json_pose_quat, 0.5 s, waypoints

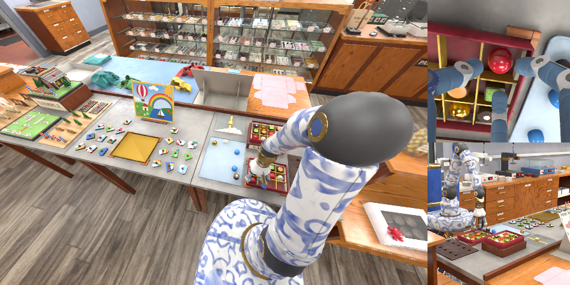R 347 39 43, 0 1 -100, 33 94 0, 38, tips 0 -26 146, 24 14 147, -23 14 147. Base. Camera 13 168 714, 59 14 -80, 23 -97 0
{"arm": {"position": [0.347, 0.039, 0.043], "rotation": [0.001, -0.169, -0.986, -0.002], "gripper": 0.038, "thumb": [0.000, -0.026, 0.146], "index": [0.024, 0.014, 0.147], "middle": [-0.023, 0.014, 0.147]}, "base": [0.000, 0.000, 0.000]}

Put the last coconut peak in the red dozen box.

{"arm": {"position": [0.453, 0.131, 0.063], "rotation": [0.000, -0.443, -0.897, -0.001], "gripper": 0.042, "thumb": [0.000, -0.029, 0.146], "index": [0.026, 0.015, 0.147], "middle": [-0.024, 0.015, 0.147]}, "base": [0.000, 0.000, 0.001]}
